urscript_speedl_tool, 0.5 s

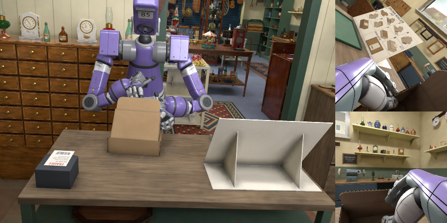R -104 449 1366, 31 63 -71, -49 -53 -68, 26, tips 15 27 124, 24 67 126, 6 67 125, -10 40 66. L 3 525 1286, -39 13 -91, -92 -10 38, 0, tips 14 -40 124, 23 -54 125, 6 -56 125, -10 -43 56. Base. Camera 630, 2 33 94, 100 -7 0

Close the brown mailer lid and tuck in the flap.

speedl(in_tool([0.079, 0.012, -0.029, 0.10, -0.38, -0.58]), a=5) # right
rq_move(187) # right
set_thumb([0.000, 0.000, 0.000]) # right
set_index([0.000, 0.000, 0.000]) # right
set_middle([0.000, 0.000, 0.000]) # right
set_ring([0.000, 0.000, 0.000]) # right
speedl(in_tool([0.000, 0.000, 0.000, 0.00, 0.00, 0.00]), a=5) # left
rq_move(255) # left
set_thumb([0.000, 0.000, 0.000]) # left
set_index([0.000, 0.000, 0.000]) # left
set_middle([0.000, 0.000, 0.000]) # left
set_ring([0.000, 0.000, 0.000]) # left
set_base([0.000, 0.000, 0.000])
